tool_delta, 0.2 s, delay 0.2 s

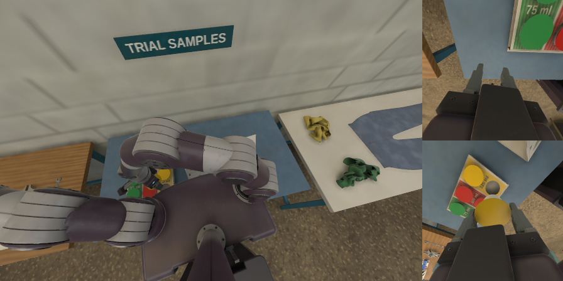R -274 690 148, -1 100 0, 83 1 -56, 74. L -535 801 23, 0 100 0, 100 0 4, 42. Base. Camera 926, 0 88 48, 100 0 0

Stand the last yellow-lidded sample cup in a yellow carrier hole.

R500500576500500500494 L500500500 B500500500
